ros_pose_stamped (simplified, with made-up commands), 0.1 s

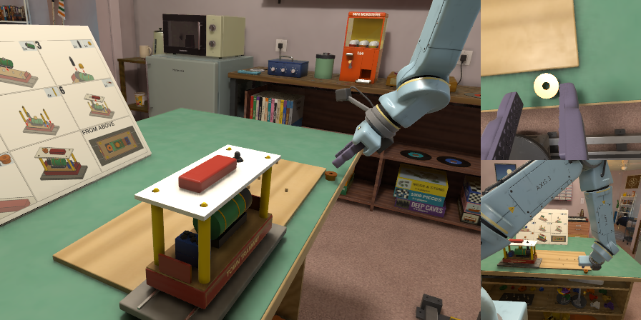R 438 -363 49, 63 6 -78, 9 -100 0, 34. Camera 326 352 295, 40 -84 -36, -89 -45 4
pose: {position: {x: 0.4377, y: -0.3627, z: 0.0495}, orientation: {x: -0.942, y: -0.040, z: -0.334, w: 0.015}}
gripper: {position: 0.0340}

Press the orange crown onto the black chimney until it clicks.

pose: {position: {x: 0.4381, y: -0.3633, z: 0.0488}, orientation: {x: -0.942, y: -0.039, z: -0.333, w: 0.014}}
